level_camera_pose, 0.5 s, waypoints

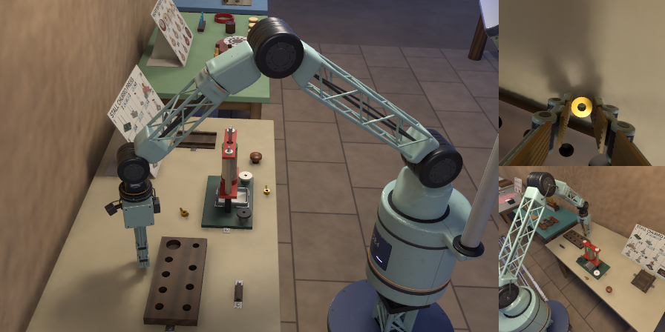R -276 1141 1150, 0 100 0, -24 0 97, 31. Base. Camera 1185, 2 57 82, 100 -4 0
R431785538500600500476500597031 B500500500

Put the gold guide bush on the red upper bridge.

R451749564500600500476500597000
